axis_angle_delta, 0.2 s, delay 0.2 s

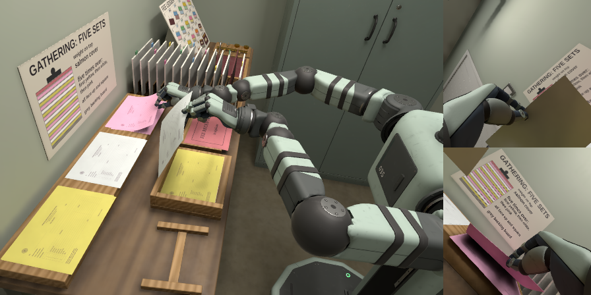R 778 -225 80, 70 2 -71, 71 2 70, 0, tips 13 34 105, 14 43 105, 5 37 58, -8 35 51. L 636 -1 216, 88 0 -47, -46 -20 -86, 0, tips 12 -34 106, 14 -45 106, 5 -37 58, -8 -35 51. Base. Camera 513 591 610, 4 -78 -63, -98 -14 11

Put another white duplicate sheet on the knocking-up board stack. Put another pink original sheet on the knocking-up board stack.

right position: 0.0 0.0 0.0; thumb: 0.0 0.6 -0.2; index: 0.1 -0.4 -0.2; middle: 0.0 0.0 0.0; ring: 0.0 0.0 0.0
left position: -3.6 0.4 -5.2; rotation: 0.11 0.91 0.39 1.4; thumb: 0.1 -0.9 -0.3; index: 0.1 0.7 -0.2; middle: 0.0 0.0 0.0; ring: 0.0 0.0 0.0
base: 0.0 0.0 0.0
